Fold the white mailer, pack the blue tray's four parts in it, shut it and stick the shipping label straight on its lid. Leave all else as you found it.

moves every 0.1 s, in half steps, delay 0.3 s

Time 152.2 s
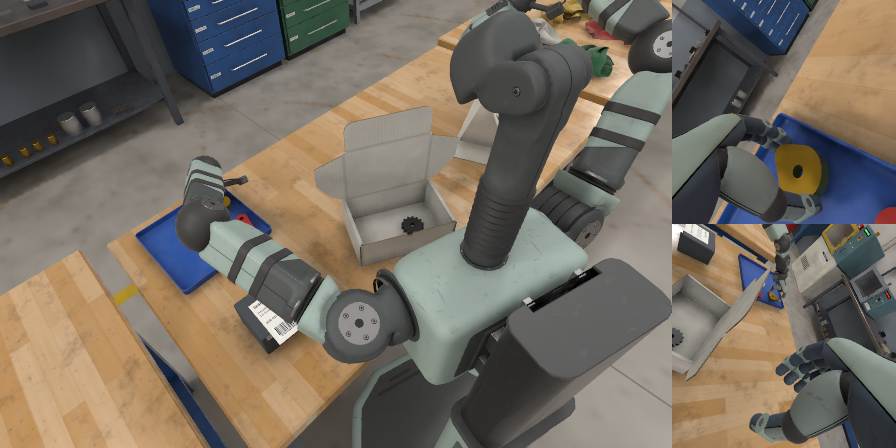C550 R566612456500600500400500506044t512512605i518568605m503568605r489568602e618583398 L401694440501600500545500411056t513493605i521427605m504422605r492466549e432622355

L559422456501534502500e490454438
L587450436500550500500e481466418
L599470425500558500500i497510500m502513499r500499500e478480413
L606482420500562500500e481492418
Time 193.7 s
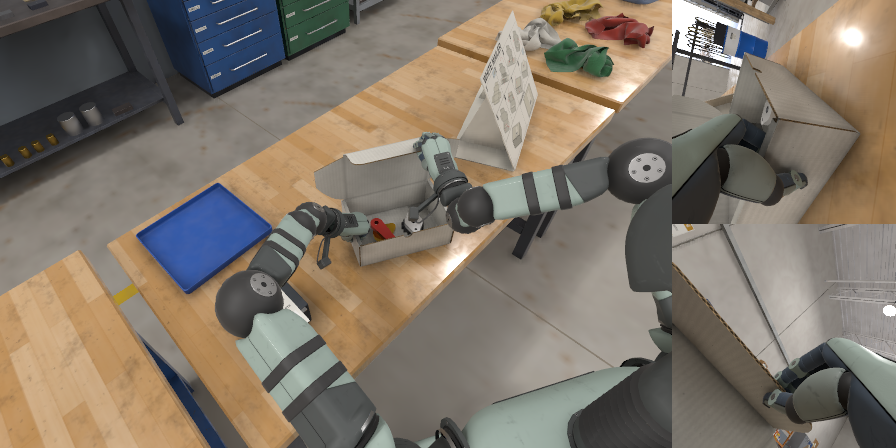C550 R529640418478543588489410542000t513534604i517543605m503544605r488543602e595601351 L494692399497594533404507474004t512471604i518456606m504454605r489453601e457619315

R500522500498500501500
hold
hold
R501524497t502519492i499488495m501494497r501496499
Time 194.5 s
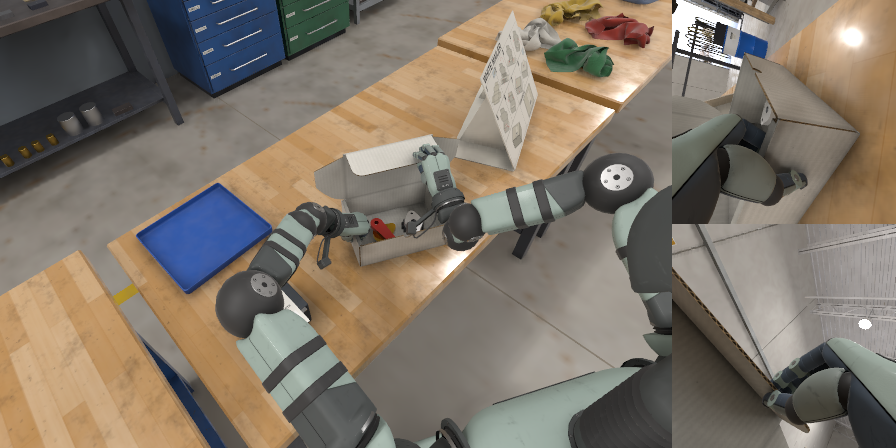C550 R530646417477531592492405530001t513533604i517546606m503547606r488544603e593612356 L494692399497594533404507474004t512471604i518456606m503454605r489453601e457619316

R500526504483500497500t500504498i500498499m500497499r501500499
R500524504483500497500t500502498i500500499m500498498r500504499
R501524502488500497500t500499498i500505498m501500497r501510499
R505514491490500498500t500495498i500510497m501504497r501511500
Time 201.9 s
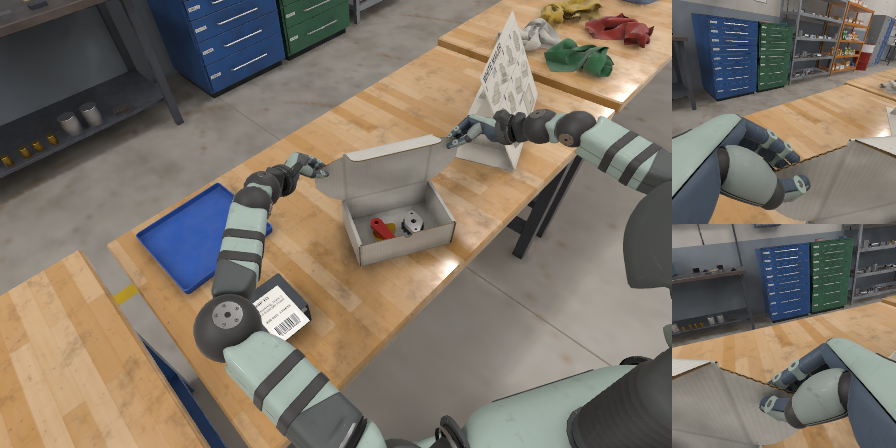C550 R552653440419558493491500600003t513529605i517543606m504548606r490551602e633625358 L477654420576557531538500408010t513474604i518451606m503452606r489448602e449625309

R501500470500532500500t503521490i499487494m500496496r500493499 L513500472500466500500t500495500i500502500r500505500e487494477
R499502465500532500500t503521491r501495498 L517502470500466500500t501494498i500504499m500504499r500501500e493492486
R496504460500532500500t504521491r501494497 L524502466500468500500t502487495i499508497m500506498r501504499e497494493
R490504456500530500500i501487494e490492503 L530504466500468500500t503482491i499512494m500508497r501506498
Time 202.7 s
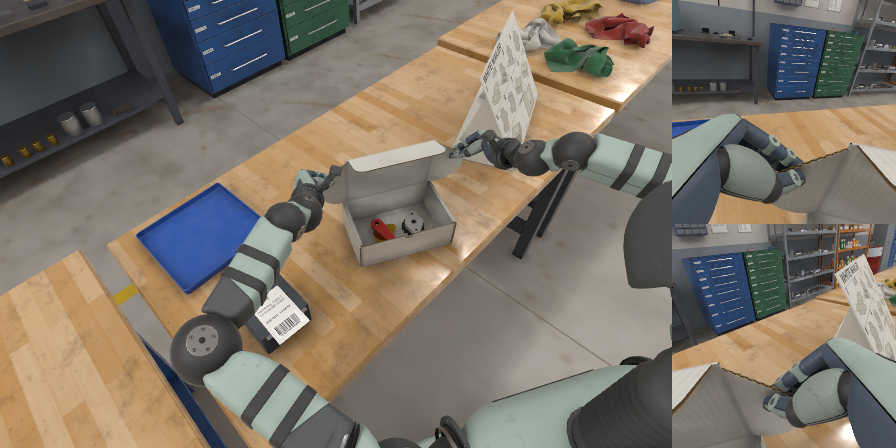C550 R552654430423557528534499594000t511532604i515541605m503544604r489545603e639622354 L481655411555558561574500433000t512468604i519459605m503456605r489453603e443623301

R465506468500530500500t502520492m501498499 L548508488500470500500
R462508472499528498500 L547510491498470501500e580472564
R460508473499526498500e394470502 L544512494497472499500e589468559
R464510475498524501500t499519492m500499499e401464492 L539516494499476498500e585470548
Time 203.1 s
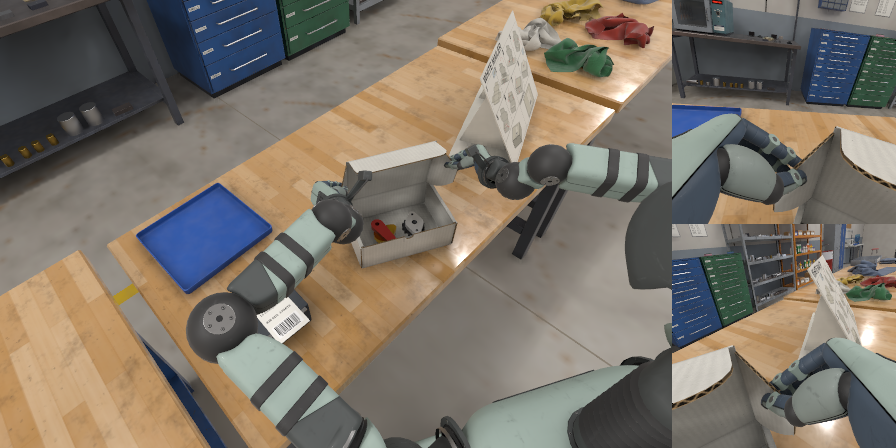C550 R549655422432557546555500583000t514532604i517543606m503542604r490542601e628618357 L488656406539557572588500452000t513469604i516457605m504458604r490458601e450619309

R471514476501518502500e416468487 L531518491501482497500e575476535
R483522475508500507500e469482491 L522528485509498496500t499481492e528488511
R494532470514484515500e519494498 L513536476519516493500e481502489
R499538471514478520500t496518493m500499500e534504501 L508540474520520490500t496481492m500505497e465508483
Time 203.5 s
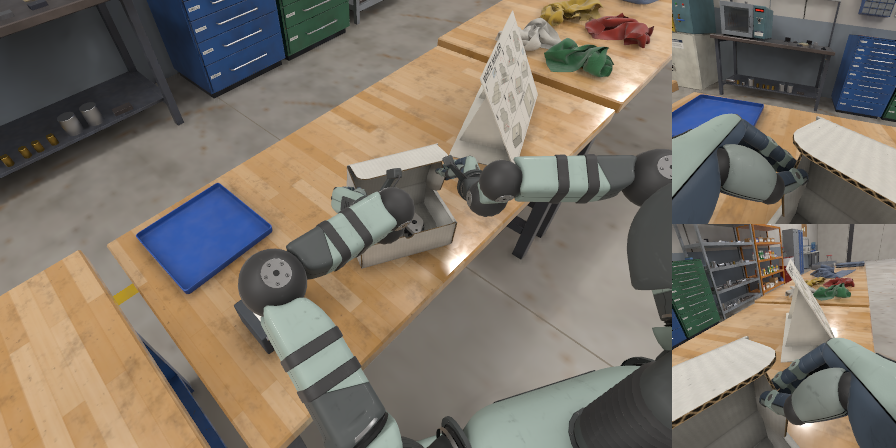C550 R544657418443557560572499569000t516532604i517546607m504543604r490542601e607612358 L495657404522556580596501473001t515469604i514455606m504457605r490458601e467612320

R499538476512478516500 L505542478517518490500e468510484
R499538480508480512500 L503542483514518491500e465514483
R498538483503482510500 L502542486508516494500e462518481
R498536483502486508500 L505538487505512496500t496479492i503516494e469518486
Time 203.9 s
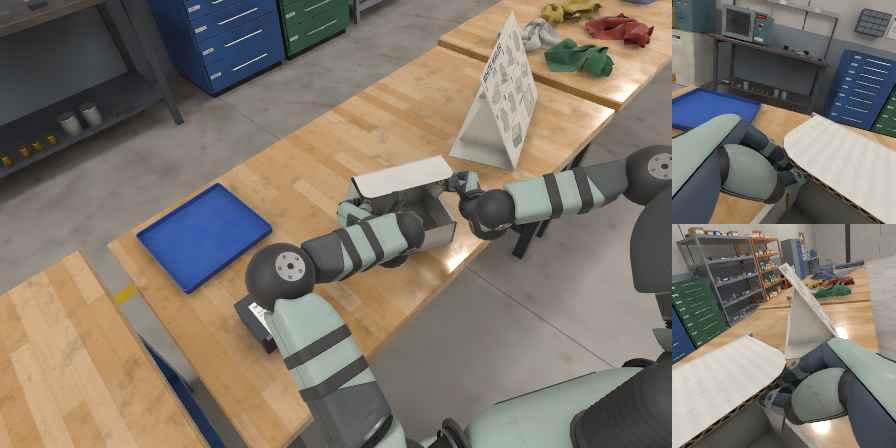C550 R544662413436545563570498572002t516532605i517548607m504544605r490542601e607609357 L497662399527545585595501469002t516470605i514455606m503456606r490458601e468610319

R498534483503490505500 L507536488503510496500
R498534486501492502500 L508536489503508496500
R497534488499492503500 L505534493501508497500
R494522492 L505524497
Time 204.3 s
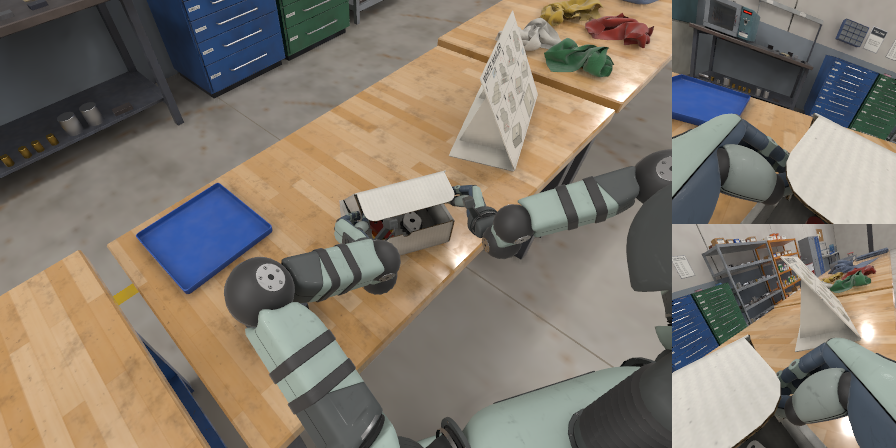C550 R546669410427536558562499578004t513530605i517548607m503545606r490542601e614614359 L497669396536536586592501461003t514472605i514455606m503456605r490458601e461613316

Lt497478491i502516493m501504498
hold
hold
Rt501521491i498479491 Lt494478491i498515494m500501500
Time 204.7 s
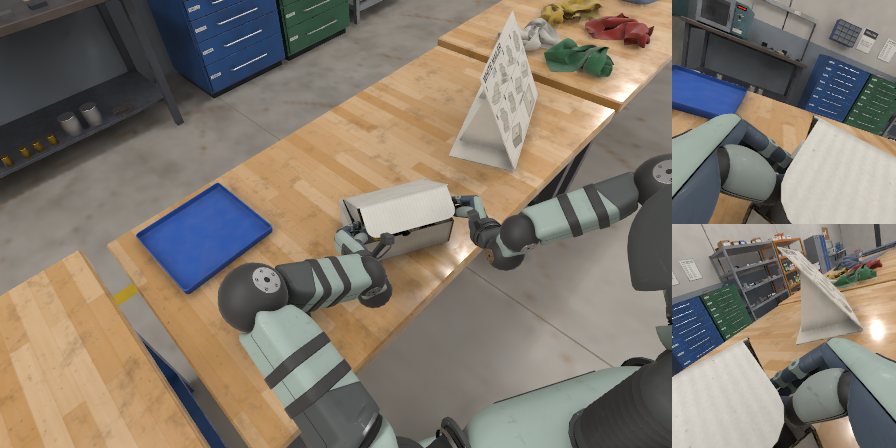C550 R546674408425533557560499580004t511530605i518547607m503546606r490542601e616616359 L497675394540534585591501458004t513473605i514456606m503457605r490458601e459614315

hold
Rt500518493i498483493m500498499 Lt496483494i497511496m500500501
Rt499507498i499493498m500499500 L513496500t497493498i499505499m500501500
R492502493t499500500i500501500m500501500 Lt500501500i501500500m500500499
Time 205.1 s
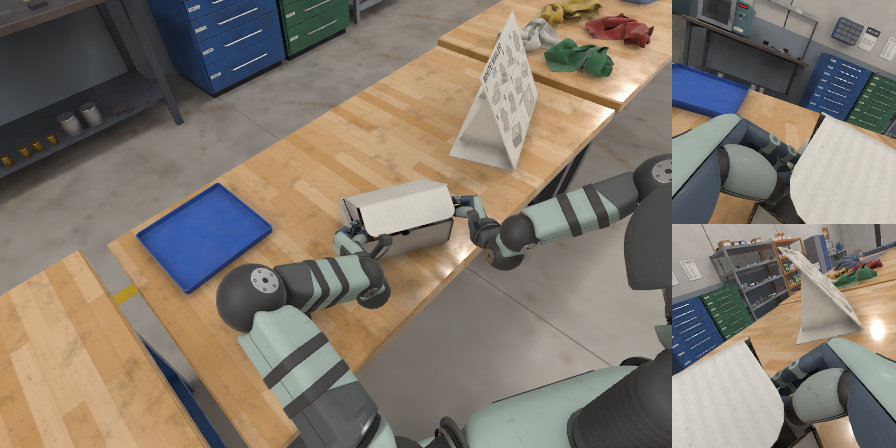C550 R546674408425533557560499580004t512530605i518548607m503545606r490542601e616616359 L496676394539534585591500458003t516472605i520454607m504459604r490458601e459614315

R494502492t499499500r500501500 L510498497i501500500m500500499r500499500
R497500493i501501500m500502500r500502500 L509496496t500501500i501500500m500499500r500498500
R497498493t499499500m500502500 L507494492t500501499i500500499m500498500
R500498491t499498499i500501499m500504500r500503500 L504492485t500503499i501497499m500497500r500497500
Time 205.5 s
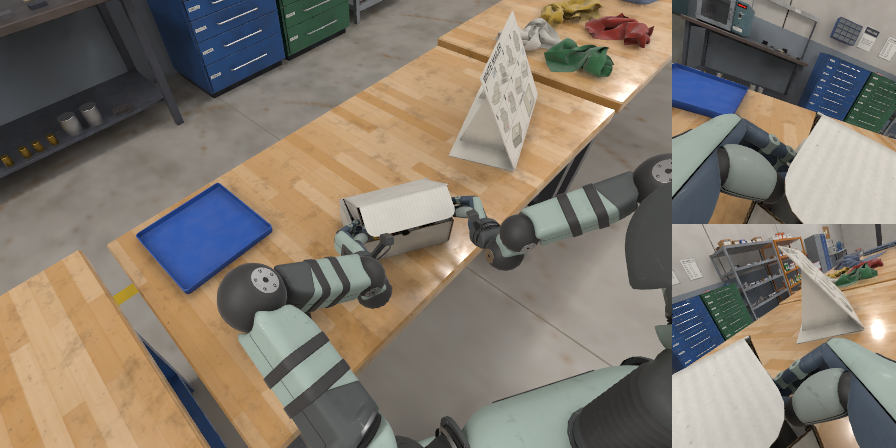C550 R546674408424534556560499580005t513529605i517548607m503545605r490542601e616616359 L497675394540534585591500457004t516473605i519453607m504459604r490458601e459614315

R504496485t500494499i500505498m500506500r500508500 L498490472t499505500i500495498m500491501r500492501
R508492480t500493499i500509497m500509500r500508500 L487484464t498507500i499490497m500488501r500489501
R518488478t500492500i500511497m500510500r500512501 L468480462t497508500i498488497m500486501r500490501
R526486476t500491500i499512497m500511500r500510501 L449478463t497510500i497487498m500486501r500490500
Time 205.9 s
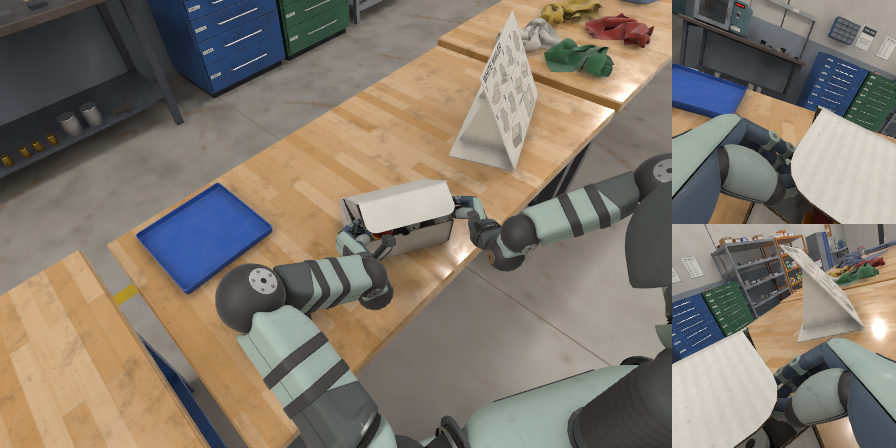C550 R546674407424534555559500581010t512527605i518552607m503548605r490544601e616616359 L498674392541534585590500456008t516474605i520450607m504457604r490456601e458614314

R525486483t500490500i500509500m500511500r500511501 L449482469498506505500t498510500i498491501m500487501r500490500e463464423
R523488493t500489500i500507501m500511500r499511500 L457486476498510510500m500490500r500489500e460486426
R522492496i500505502m500508500r499512500 L460488482498512510500r500491500e462502434
R523492498 L461490483497514512500t500501500r500495500
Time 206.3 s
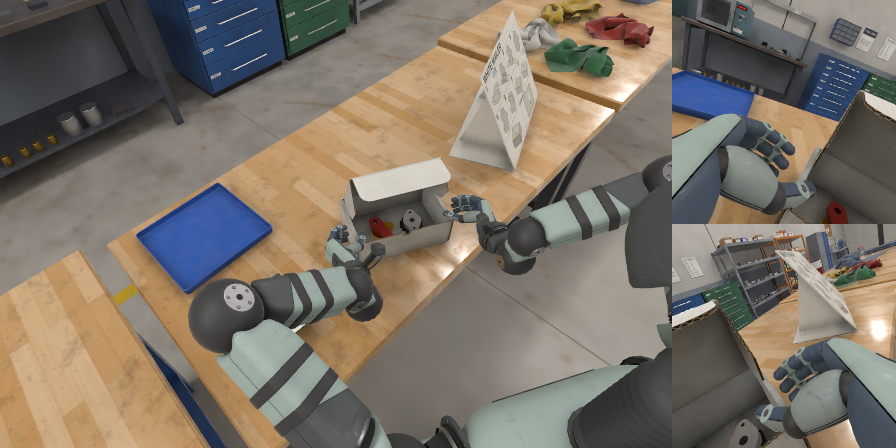C550 R550672403424534555559500581029t512519605i518563604m503559605r490556602e620617359 L491671384541535585590500457031t514483605i519437604m504442605r490444602e452609304

R523492498 L462490485497514512500
R517478503500494491500 L456486479494522520500
R507454514499484474500 L447480468490536534500
R496434520500474462500i500499500 L449476463489544541500
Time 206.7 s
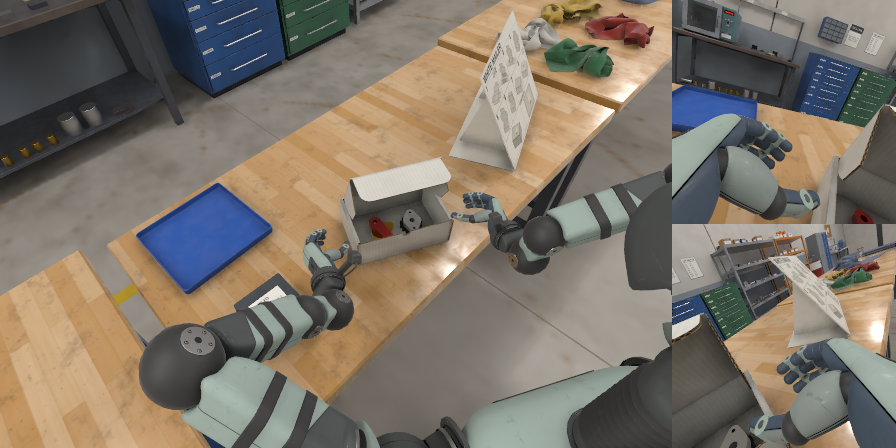C550 R555670402424534555559500581049t512508605i517571605m503570605r489569602e626614356 L481669380545540580586506449045t513490605i517432605m504433605r490433602e443608289

R488428521501470455500 L458476465488548544500e503482428
R485430525500470453500 L470478470486548545500e519460457
R484432528500470453500 L478478473486548545500e530446479
R482432527501470455500 L482476473486548545500e555416509
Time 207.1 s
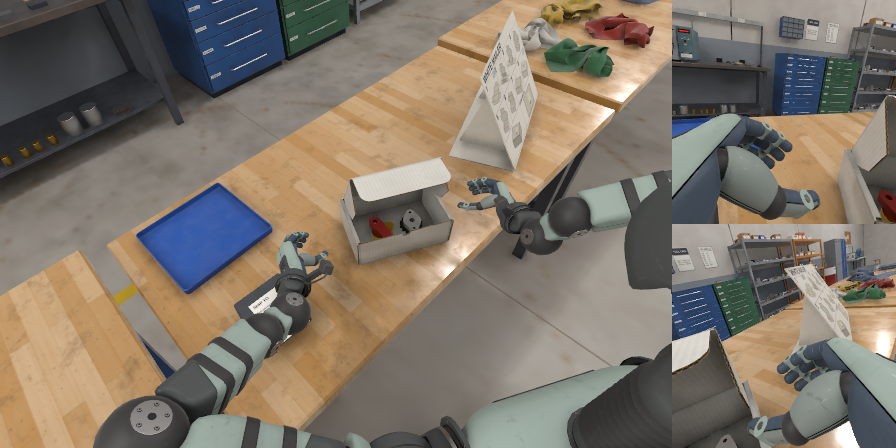C550 R556661405425547547549491587050t512508605i517571605m503570605r489571602e635604348 L470665373552556565568519429045t513490605i517432605m504432605r490432602e437610268

R478434524501470455500 L486476471486548545500e570406530
R475438521500470453500 L488476470486548545500e566426530
R467444518500472453500 L489476472485548543500e555448527
R449456514500474458500 L488478470485548543500e549460523
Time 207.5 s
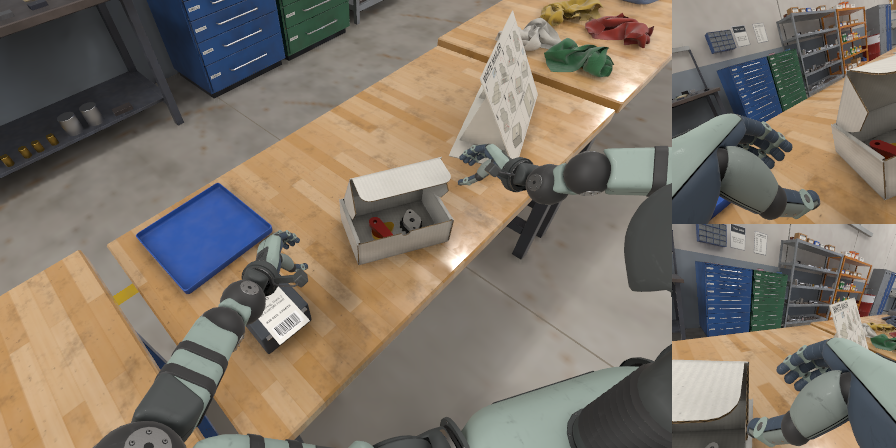C550 R552647410438572531521477595050t512508605i517570605m503570605r489571602e635595341 L464661366548578539529528408045t513490605i517432605m504432605r490432602e445597263

R429478505500476462500 L488480470486546545500
R426498498500480469500 L491478471488546544500
R435510494501486479500 L491480473487546542500
R457510494501492488500 L494484478489534532500
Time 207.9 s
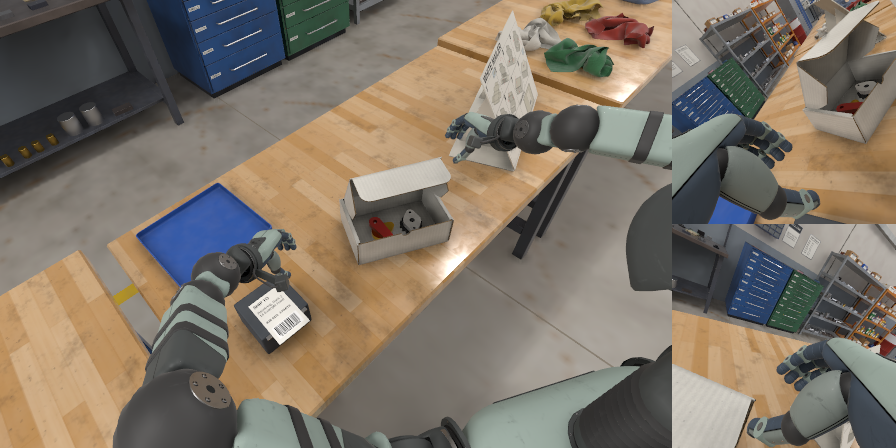C550 R545636414460589520492475596050t512508605i517570605m503570605r489571602e621587339 L460657359528595514485519403045t513490605i517432605m504432605r490432602e458584268

R483504497 L501492488495516513500
hold
hold
L502498499
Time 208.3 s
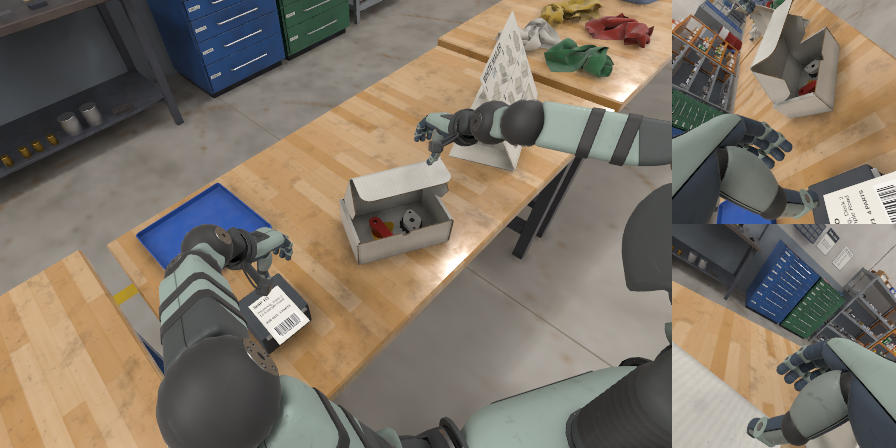C550 R531637414475595517476477594050t512508605i517570605m503570605r489571602e604586339 L457653354501600501451501413045t513490605i517432605m504432605r490432602e468577272

hold
hold
R505498497
hold
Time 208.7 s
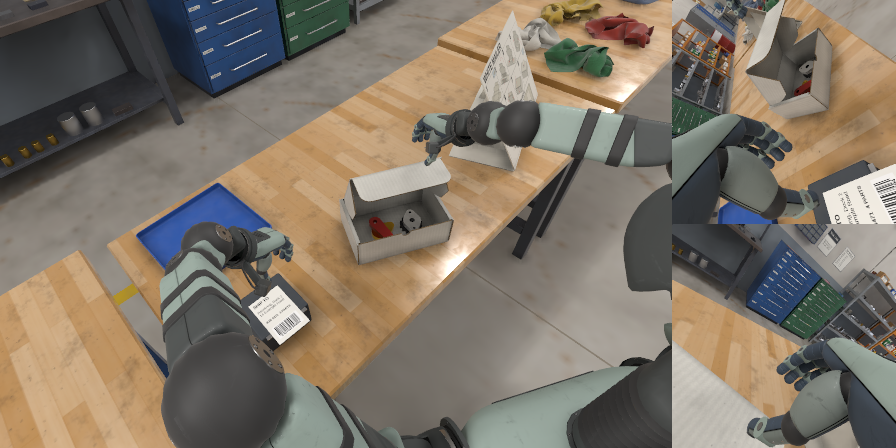C550 R530637414475595517476477594050t512508605i517570605m503570605r489571602e604586339 L457653353500600500449500414045t513490605i517432605m504432605r490432602e468577272

hold
R504498498
hold
R504502498
R497524495508498503500
R492546493515496504500
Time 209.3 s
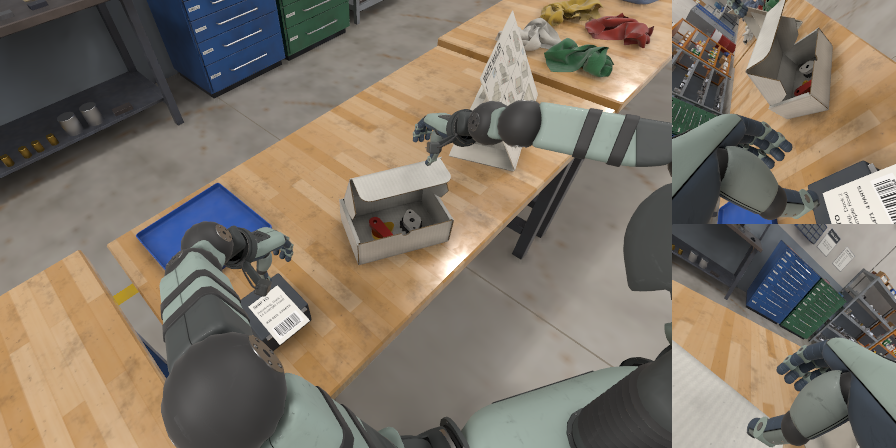C550 R531637413475595517476477594050t512508605i517570605m503570605r489571602e604586339 L457653353500600500450500414045t513490605i517432605m504432605r490432602e468577272

R490548498511498504500
R491542504
R490540507
R489540510t501501500
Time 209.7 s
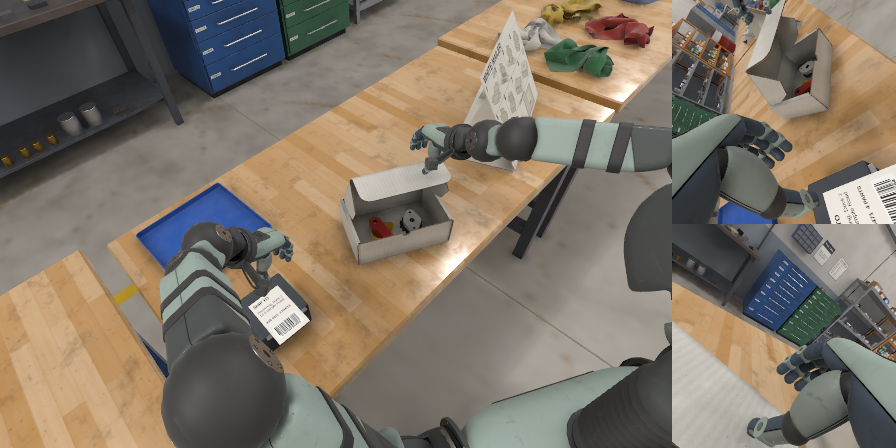C550 R529644413473594522475471592050t512508605i517570605m503570605r489571602e605587341 L457653353500600500450500414045t513490605i517432605m504432605r490432602e468577272

R489542510502500499500t502501500
R489542510
R489538510t503502500
R491538509t502503500
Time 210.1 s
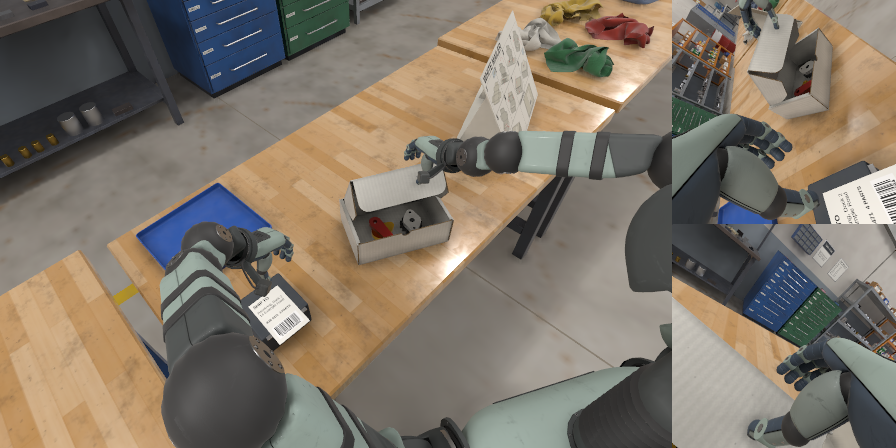C550 R527652415472593523475470592051t511507604i517570605m503570605r489571602e602591344 L457653353500600500450500414045t513490605i517432605m504432605r490432602e468577272

R495538503505500502500t501504500
R497534495512500503500
R503528488518500505500t500505500
R507522483523500507500
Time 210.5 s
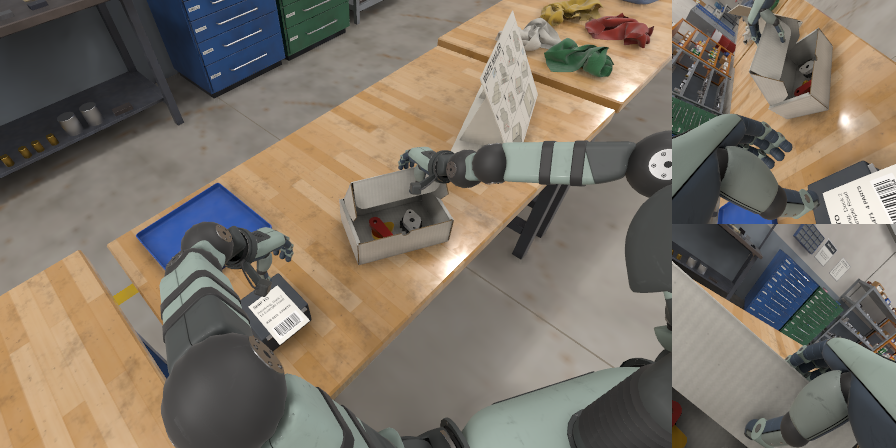C550 R524661417472593524475469592052t513506604i517570605m503570605r489571602e598595347 L457653353500600500450500414045t513490605i517432605m504432605r490432602e468577272

R507524479530500508500
R509530478533500509500
R509530478529500508500
R507528477523500507500t499503500
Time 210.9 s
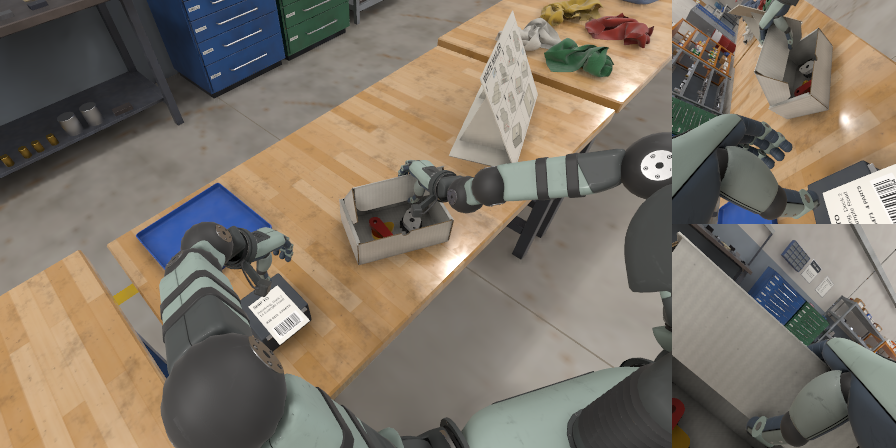C550 R524666414469587537477455586050t514508604i517570605m503570605r489571602e598597349 L457653353500600500450501414045t513490605i517432605m504432605r490432602e468577272

R507524479
R507520479
R506512486498500501500t499503501
Re505506506
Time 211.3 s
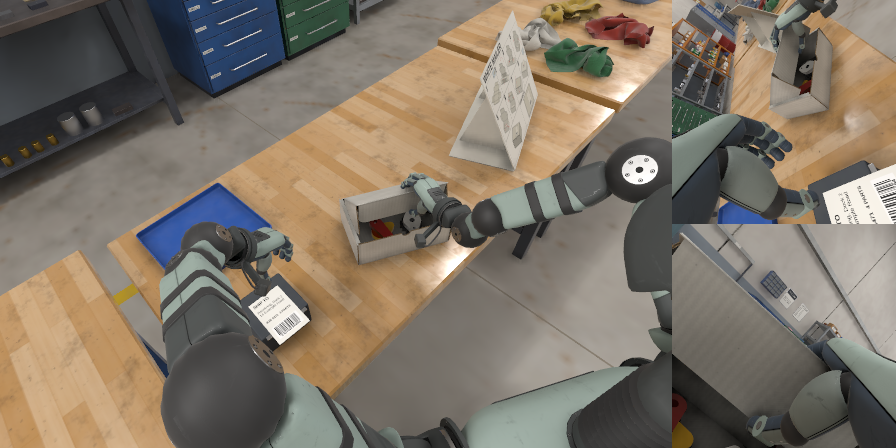C550 R525672410465577553479438576051t514508604i517571605m503572605r489572602e595600351 L457653353500600500450500414045t513490605i517432605m504432605r490432602e468577272

Rt499505500i500499500m500499500r501499500
Rt500511499i500495500m500497499
Rt501523496i500488499m500493499r500497500
R505504496t503534491i500480498m500488498r500495500
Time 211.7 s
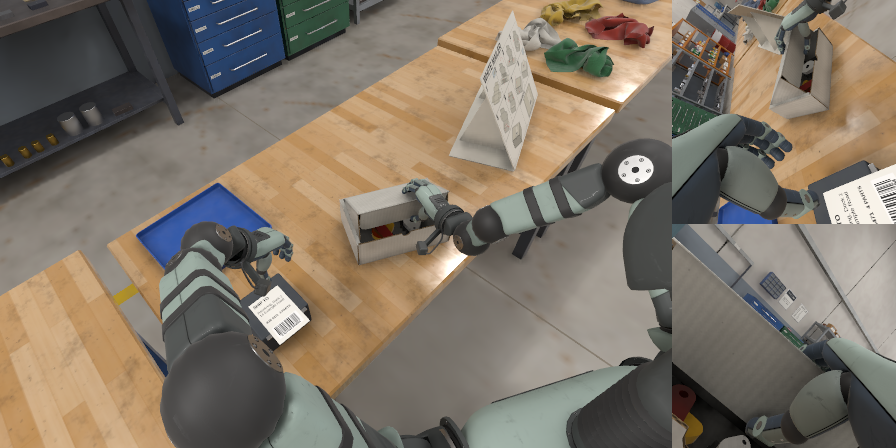C550 R526674408464577553480438576053t513507605i517573605m503574606r489573602e596602352 L457653353500600500450500414045t513490605i517432605m504432605r490432602e468577272

R505508493t502525493i500483498r500494500
R505508493t501511497i500485498m500490499r500497500
Rt499499501i500491499r500498500
Rt499494502i500495499m500497500r500498500
